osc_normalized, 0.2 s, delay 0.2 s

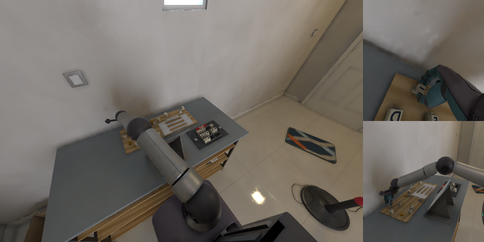R 811 136 788, 0 0 -100, 97 -23 0, 23, tips 15 27 124, 24 65 126, 6 66 125, -10 41 66, -21 39 59. Base. Head -31 44. Camera 14 113 1518, 61 -37 -70, -51 -86 0

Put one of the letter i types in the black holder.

[-0.001, 0.003, 0.078, 0.000, 0.000, 0.000, 0.86, 0.005, 0.035, -0.010, -0.002, -0.009, -0.004, 0.000, 0.006, -0.002, 0.000, 0.000, 0.000, 0.000, 0.000, 0.000, 0.000, 0.000, 0.000, 0.000, 0.000]
